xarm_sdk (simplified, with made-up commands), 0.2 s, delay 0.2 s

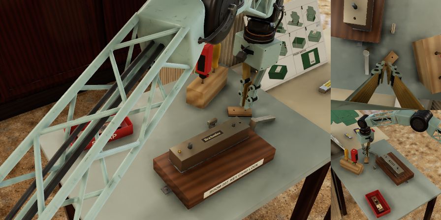R 980 486 54, 0 0 -100, -2 100 0, 7. Base. Camera 241 -161 778, 42 66 -63, 84 -54 0
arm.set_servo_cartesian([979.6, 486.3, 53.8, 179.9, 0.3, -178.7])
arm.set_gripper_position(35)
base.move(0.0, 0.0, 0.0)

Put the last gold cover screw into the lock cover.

arm.set_servo_cartesian([965.5, 474.4, 130.1, 180.0, 0.1, -178.7])
arm.set_gripper_position(0)
base.move(0.0, -0.1, 0.0)
